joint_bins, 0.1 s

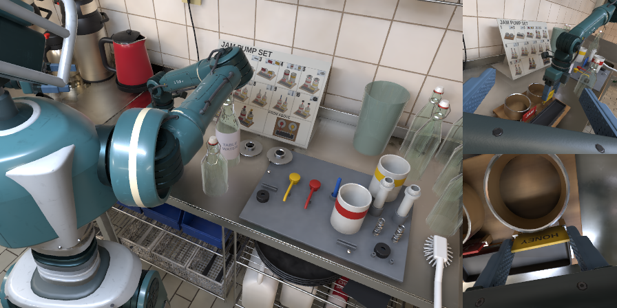R joints 98 25 -121 91 -82 61 84, 483 -117 66, 1 2 -100, -38 -93 -2, 69. L joints 67 66 -76 98 -12 45 -94, 498 168 274, 24 -97 -10, -97 -24 -1, 110. Torso joints 509. Base. Camera -400 -401 819, 73 6 -68, 7 -100 0

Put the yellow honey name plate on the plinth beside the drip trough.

126 127 128 126 127 127 128 136 128 128 128 128 128 128 128 255 128 128 128 128
